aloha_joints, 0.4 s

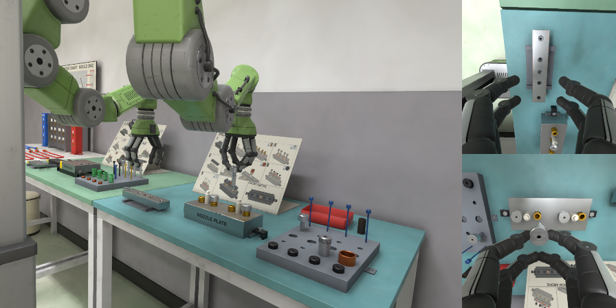R joints -24 7 52 54 117 152 48, 521 -7 157, 0 0 -100, -3 100 0, 21, tips 18 -18 146, 18 19 147, -18 5 142, -18 -6 142. L joints 22 -26 75 62 123 145 -79, 431 336 129, 0 0 -100, 100 0 0, 60, tips 18 38 147, 18 -38 147, -18 -38 147, -18 38 147. Torso joints 828. Base. Camera -197 -546 299, 78 62 -12, 63 -78 6
[0.378, -0.453, 1.309, 1.088, 2.142, 2.523, -1.377, 0.47, 0.018, 0.038, 0.147, 0.018, -0.038, 0.147, -0.018, -0.038, 0.147, -0.018, 0.038, 0.147, -0.411, 0.130, 0.911, 0.951, 2.036, 2.644, 0.845, 0.17, 0.018, -0.018, 0.146, 0.018, 0.019, 0.147, -0.018, 0.005, 0.142, -0.018, -0.006, 0.142, 0.828, 0.000, 0.000, 0.000]

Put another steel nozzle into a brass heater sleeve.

[0.378, -0.453, 1.309, 1.088, 2.143, 2.523, -1.378, 0.48, 0.018, 0.038, 0.147, 0.018, -0.038, 0.147, -0.018, -0.038, 0.147, -0.018, 0.038, 0.147, -0.605, 0.291, 0.850, 0.775, 2.177, 2.470, 0.332, 0.05, 0.018, 0.005, 0.136, 0.018, -0.014, 0.130, -0.018, -0.012, 0.133, -0.018, 0.011, 0.133, 0.828, 0.000, 0.000, 0.000]
